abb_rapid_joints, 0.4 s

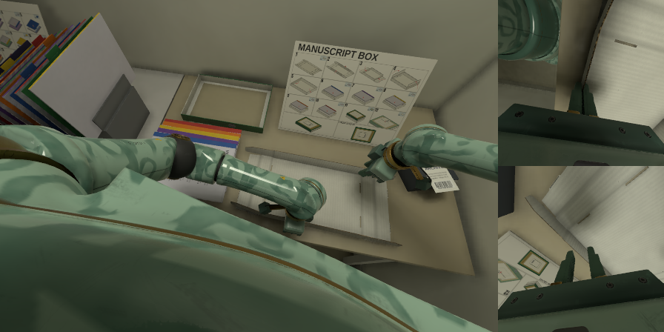R joints 81 33 -119 84 89 -49 -2, 493 -187 899, 18 14 -97, -95 28 -13, 25. L joints 40 8 -90 89 68 -99 35, 272 -30 826, 0 -2 -100, 98 19 -1, 1. Torso joints 460. Base. Camera 89 25 1477, 41 18 -89, 41 -91 0
T_ROB_R: MoveAbsJ [80.9,33.5,-118.5,84.3,89.4,-49.2,-1.7], vmax, fine, tool0;
T_ROB_R: g_MoveTo 25.0;
T_ROB_L: MoveAbsJ [39.9,7.6,-89.6,88.6,68.1,-98.6,35.3], vmax, fine, tool0;
T_ROB_L: g_MoveTo 1.1;
Set_torso [459.9];
Set_base [0.0,0.0,0.0];

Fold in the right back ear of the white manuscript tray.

T_ROB_R: MoveAbsJ [79.4,40.6,-116.7,83.7,83.6,-39.4,17.1], vmax, fine, tool0;
T_ROB_R: g_MoveTo 0.0;
T_ROB_L: MoveAbsJ [39.8,7.5,-89.6,88.3,68.2,-98.4,35.2], vmax, fine, tool0;
T_ROB_L: g_MoveTo 0.0;
